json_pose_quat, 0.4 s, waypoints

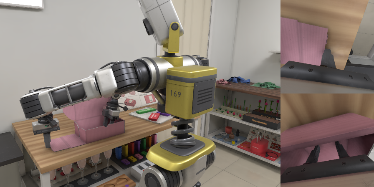R 452 27 17, 2 26 -97, -100 9 0, 50. L 485 344 14, 0 1 -100, 15 99 1, 0. Base. Camera -508 647 505, 72 -65 -24, -67 -74 1
{"right": {"position": [0.452, 0.027, 0.017], "rotation": [0.097, -0.670, 0.731, 0.089], "gripper": 0.050}, "left": {"position": [0.485, 0.344, 0.014], "rotation": [0.001, 0.076, 0.997, 0.004], "gripper": 0.000}, "base": [0.000, 0.000, 0.000]}

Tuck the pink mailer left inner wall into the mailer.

{"right": {"position": [0.452, 0.027, 0.009], "rotation": [0.097, -0.669, 0.732, 0.088]}, "left": {"position": [0.484, 0.340, 0.030], "rotation": [0.118, 0.071, 0.990, -0.007]}}
